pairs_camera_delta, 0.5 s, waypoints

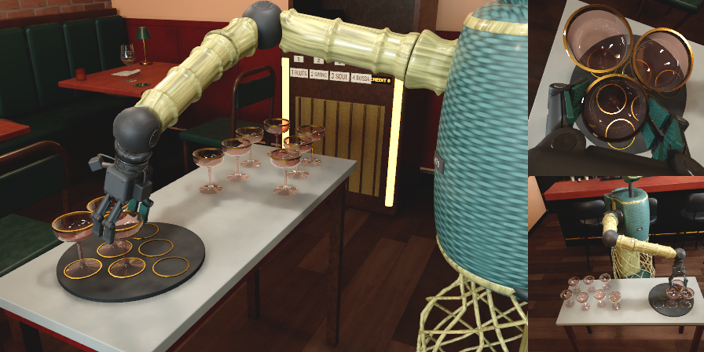R -302 101 1083, -27 82 51, 49 -34 80, 89. Base. Camera 621, -2 -92 -38

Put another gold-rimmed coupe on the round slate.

position x=+0 y=+1 z=-1 grip=+13 | base forward=+0 left=+0 turn_left=+0.0
